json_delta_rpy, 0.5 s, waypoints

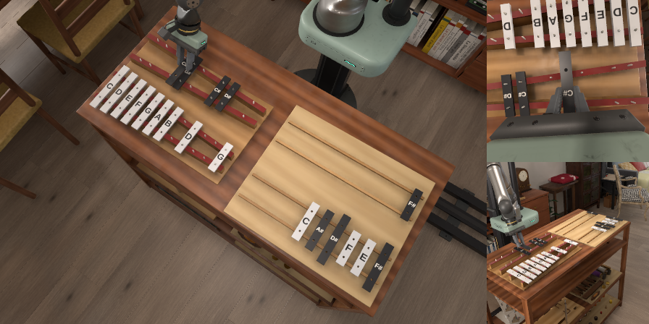R 484 -271 955, 34 1 -94, 1 -100 0, 22. Base. Camera 904 278 1942, -26 -21 -94, -59 81 -2

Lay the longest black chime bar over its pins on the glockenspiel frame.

{"arm": {"position": {"x": 5.7, "y": -121.5, "z": -3.7}, "rotation": {"roll": -0.2, "pitch": -0.2, "yaw": -1.8}, "grip": 0.12}, "base": {"forward": 0.1, "left": -0.4, "turn_left": 0.0}}
